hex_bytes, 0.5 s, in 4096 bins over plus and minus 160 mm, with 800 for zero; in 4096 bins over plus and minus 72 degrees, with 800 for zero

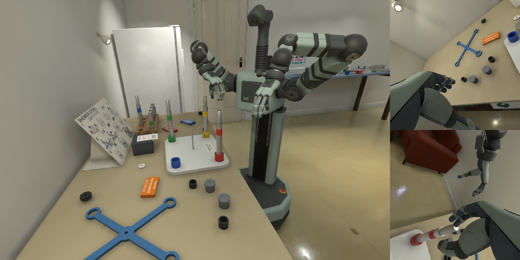R 86 207 845, 0 100 -2, 61 -1 -79, 36, tips 12 15 104, 20 64 106, 5 64 105, -9 34 55. L 236 227 674, 0 100 0, 71 0 70, 81, tips 13 10 103, 18 -89 104, 3 -89 105, -11 -90 102. Base. Camera 521, -2 40 92, 100 5 0

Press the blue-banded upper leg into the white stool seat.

78C6227FA80780289D8CB8008008008008008008008008008008008007F87FE803800800800000800800800800800800800800800800800800800800800
